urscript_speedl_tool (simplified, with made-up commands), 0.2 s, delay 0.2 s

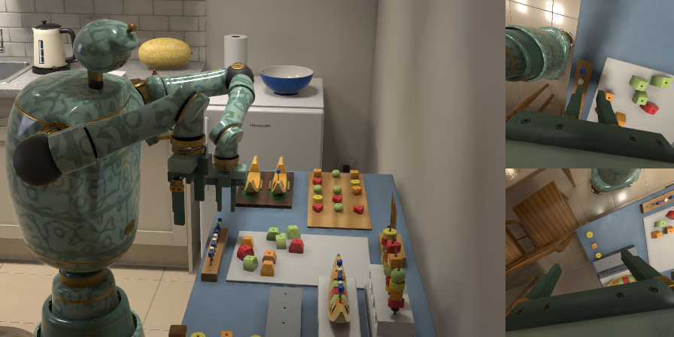R -123 591 1289, 0 100 0, 25 0 97, 110. L -68 810 1766, -1 100 1, 100 1 -8, 26. Base. Camera 1721, 0 37 93, 100 -1 0

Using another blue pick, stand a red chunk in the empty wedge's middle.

right: speedl(in_tool([0.000, 0.000, 0.000, 0.00, 0.00, 0.00]), a=5)
right: rq_move(0)
left: speedl(in_tool([-0.058, -0.026, 0.059, 0.00, 0.00, 0.00]), a=5)
left: rq_move(195)
set_base([0.000, 0.000, 0.00])
